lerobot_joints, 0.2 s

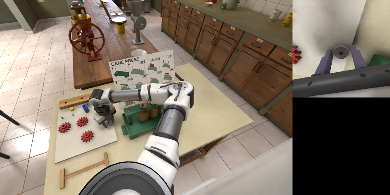R joints 53 86 -106 114 -101 77 38, 674 32 25, 0 0 -100, 43 -90 0, 44. Torso joints 671. Base. Head -22 49. Camera 243 -29 680, 61 -25 -75, -37 -93 0
{"j1.pos": 52.6, "j2.pos": 85.5, "j3.pos": -105.9, "j4.pos": 113.8, "j5.pos": -100.8, "j6.pos": 77.3, "j7.pos": 37.5, "grip.pos": 40, "t1.pos": 670.9, "forward.pos": 0.0, "left.pos": 0.0, "turn_left.pos": 0.0, "pan.pos": -22.0, "tilt.pos": 48.7}

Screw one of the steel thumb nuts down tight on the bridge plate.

{"j1.pos": 52.6, "j2.pos": 85.5, "j3.pos": -105.8, "j4.pos": 113.9, "j5.pos": -100.8, "j6.pos": 77.4, "j7.pos": 37.5, "grip.pos": 6, "t1.pos": 671.0, "forward.pos": 0.0, "left.pos": 0.2, "turn_left.pos": 0.0, "pan.pos": -21.9, "tilt.pos": 48.7}
